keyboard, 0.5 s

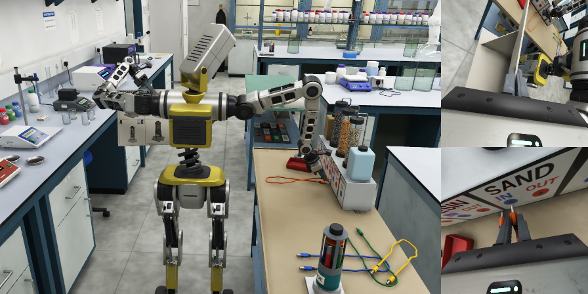R 521 818 1608, 57 81 12, -4 17 -98, 14. L -349 508 1971, 69 67 -29, 11 -48 -87, 3. Base. Camera 886, 1 38 92, 100 -2 0

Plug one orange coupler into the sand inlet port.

R> d14 x14 L> x3
